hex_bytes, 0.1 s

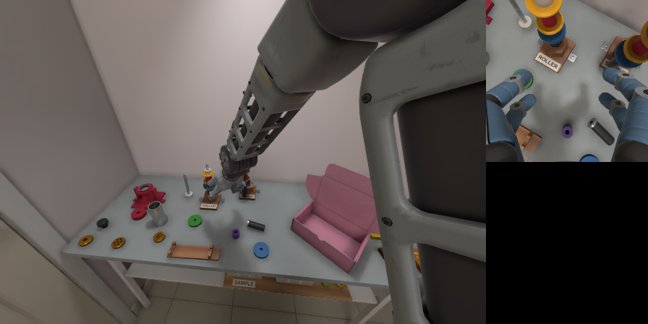R -72 423 489, -24 85 48, 89 0 45, 89, tips 19 -53 147, 18 53 147, -18 53 147, -18 -52 146. Base. Camera 1360, 0 52 85, 100 0 0

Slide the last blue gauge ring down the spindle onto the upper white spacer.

6EF8517ED7E57C281C490800800800800800800800800800800800800800800800
